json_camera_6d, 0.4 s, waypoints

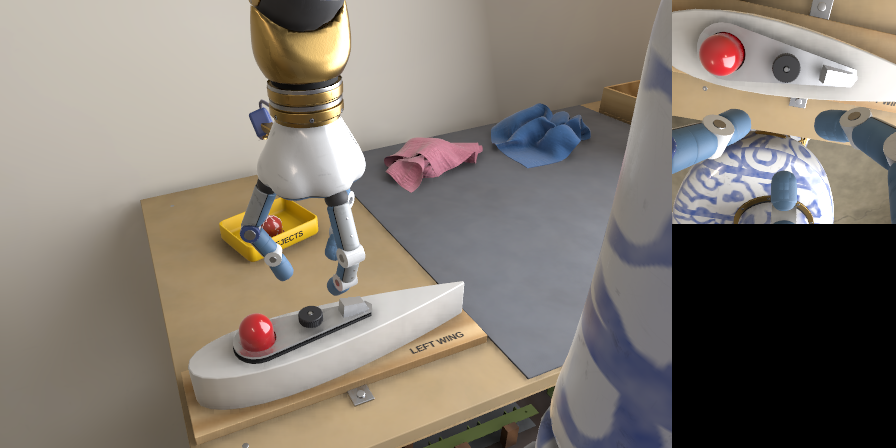R -17 38 516, 4 85 53, 100 -7 3, 46, tips 0 -32 146, 26 15 147, -26 15 146. Base. Camera 1306, -5 -85 -52
{"arm": {"position": [-0.017, 0.038, 0.516], "rotation": [-0.057, -0.523, 0.851, 0.997, -0.068, 0.025], "gripper": 0.046, "thumb": [0.000, -0.032, 0.146], "index": [0.026, 0.015, 0.147], "middle": [-0.026, 0.015, 0.146]}, "base": [0.000, 0.000, 0.000]}

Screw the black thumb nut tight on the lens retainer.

{"arm": {"position": [0.000, 0.031, 0.471], "rotation": [-0.056, -0.517, 0.854, 0.997, -0.070, 0.023], "gripper": 0.070, "thumb": [0.000, -0.043, 0.147], "index": [0.037, 0.021, 0.147], "middle": [-0.037, 0.022, 0.147]}, "base": [0.000, 0.000, 0.000]}
